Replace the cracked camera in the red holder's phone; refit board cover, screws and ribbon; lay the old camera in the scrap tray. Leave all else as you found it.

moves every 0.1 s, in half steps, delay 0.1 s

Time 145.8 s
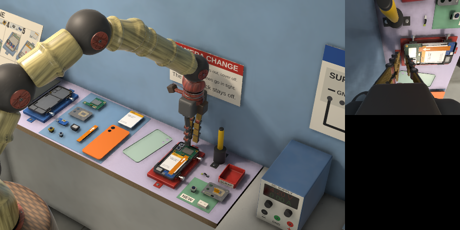C539 R515810603497600502445500417017e449678548

R498506499502498501500
R498512499
R498510499500500500500
R496504499
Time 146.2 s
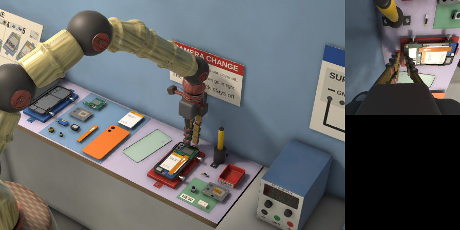C539 R515812603497600502445500416017e450680549

R492500502
R489500502
R487500506
R487500506
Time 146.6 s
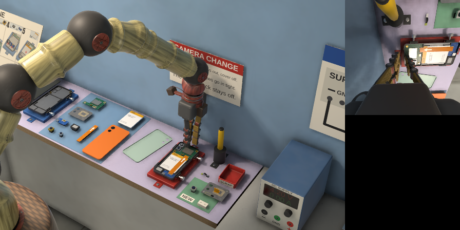C539 R515812603497600502445500416017e449680549

hold
hold
R488500504502500504500
R488500504506500506500
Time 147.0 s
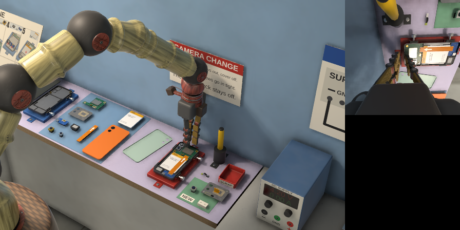C539 R515812603498600502446500416017e449680549

hold
R488500504502502504500
hold
hold
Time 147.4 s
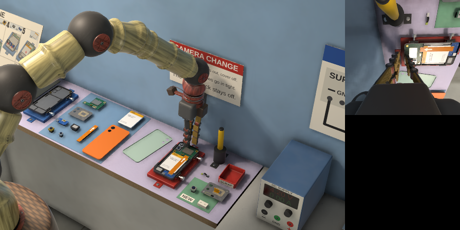C539 R515812603496600503446500416017e450680549

hold
R496500499
R501498496500502500500
R502498494
